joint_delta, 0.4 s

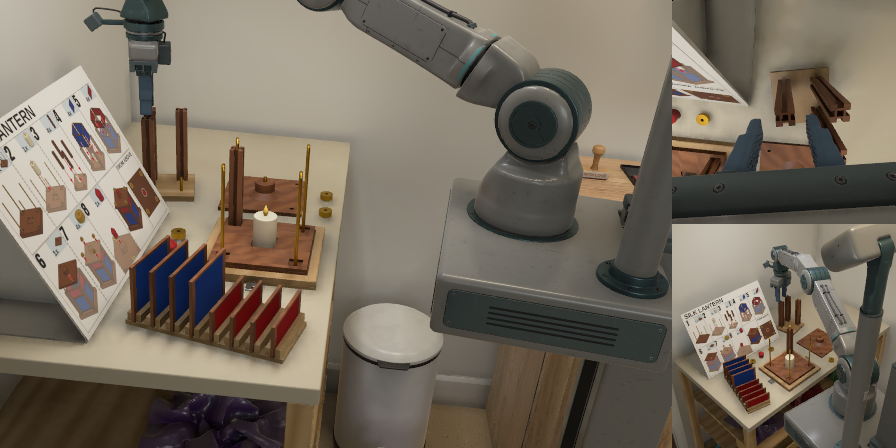R joints 17 63 6 41 -5 76 -34, 741 -183 187, 0 0 -100, 35 -94 0, 43. Torso joints 549. Base. Camera 171 1045 619, 14 -89 -44, -98 -20 8

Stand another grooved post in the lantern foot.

R500509499512500478501500 B500500500
